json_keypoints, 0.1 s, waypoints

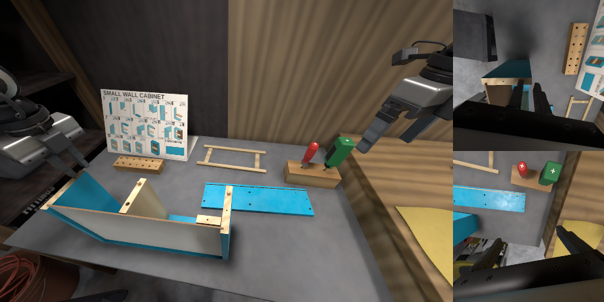R 357 -332 340, 0 0 -100, 26 -97 0, 109. L 359 368 254, 1 2 -100, 94 -34 1, 21. Base. Head 0 44. Camera 119 -2 541, 72 0 -69, 0 -100 0
{"right": {"points": [356.6, -331.9, 460.4, 340.3, -269.8, 340.2, 373.6, -394.6, 340.6]}, "left": {"points": [357.3, 366.3, 374.1, 377.8, 361.1, 254.3, 339.7, 375.1, 254.0]}, "base": [0.0, 0.0, 0.000], "head": [0.000, 0.770]}

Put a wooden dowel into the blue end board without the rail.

{"right": {"points": [359.5, -330.1, 460.8, 342.9, -267.9, 340.7, 375.6, -392.9, 340.9]}, "left": {"points": [357.3, 368.5, 374.2, 377.7, 361.1, 254.5, 340.0, 374.9, 253.9]}, "base": [0.5, 0.2, -0.001], "head": [-0.001, 0.763]}
